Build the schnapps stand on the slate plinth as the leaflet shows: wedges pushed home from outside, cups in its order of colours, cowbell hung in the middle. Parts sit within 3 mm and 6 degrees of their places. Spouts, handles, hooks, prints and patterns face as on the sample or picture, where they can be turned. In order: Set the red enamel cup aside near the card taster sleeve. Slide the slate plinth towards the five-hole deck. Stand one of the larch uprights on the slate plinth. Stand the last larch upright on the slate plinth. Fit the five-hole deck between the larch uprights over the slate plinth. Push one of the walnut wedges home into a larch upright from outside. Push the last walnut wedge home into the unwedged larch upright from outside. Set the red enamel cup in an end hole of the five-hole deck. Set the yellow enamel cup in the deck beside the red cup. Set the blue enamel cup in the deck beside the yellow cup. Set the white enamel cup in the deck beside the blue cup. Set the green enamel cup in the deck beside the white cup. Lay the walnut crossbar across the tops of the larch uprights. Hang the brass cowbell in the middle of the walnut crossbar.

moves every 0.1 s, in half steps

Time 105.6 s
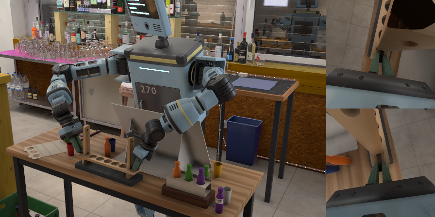C518 R406680644542587474447500415010e368606730 L473681601462590523552500585010e558590599

R506500500497512497500 L500500500
R500500506499512497500
R493498508500512500500
R493500508502510501500e496490509
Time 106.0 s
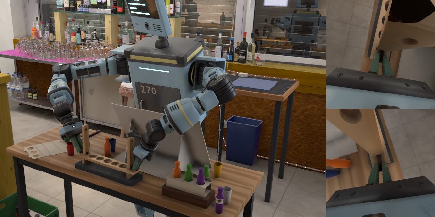C518 R406680645541586469440500420010e367606733 L473681601462589523552500585010e559591599

R493500506502506501500e499490504
hold
hold
hold
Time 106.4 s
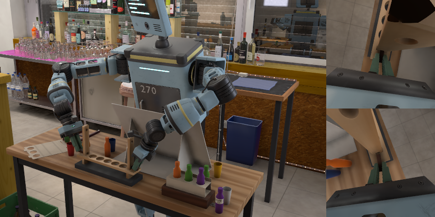C518 R405680646539586469438500422010e367605733 L473681601462589523552500585010e559591599

hold
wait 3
R503500497 L500500500500500500500
R506500496 L500500500499500497500
R506500496
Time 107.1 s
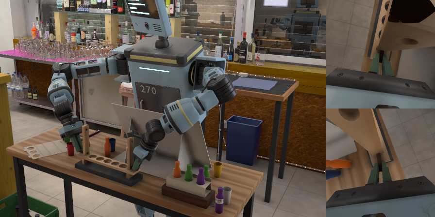C518 R406680646539587469438500422010e367605733 L473681601462590523552500585010e558590599

R503500497
R503500499
R503500499500498500500
R504500500500496500500
